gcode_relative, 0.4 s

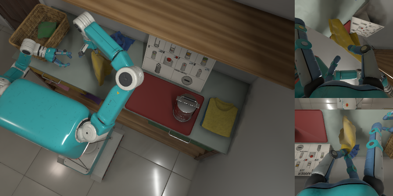R 398 -106 381, 1 0 -100, 72 69 1, 0, tips 0 1 122, 83 0 119, 0 7 128, -76 0 122. L 356 92 217, 24 -86 -45, 96 27 -1, 30, tips 0 22 123, 96 0 108, 0 -22 123, -90 0 114. Base. Camera -44 -583 1330, 31 14 -94, 40 -92 0

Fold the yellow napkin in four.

T1 G91 G1 X-1.1 Y-0.7 Z0.3 A-0.2 B0.0 C13.5 S0.4
T2 G91 G1 X0.4 Y-0.7 Z2.9 A0.0 B0.0 C-0.5 S30.2
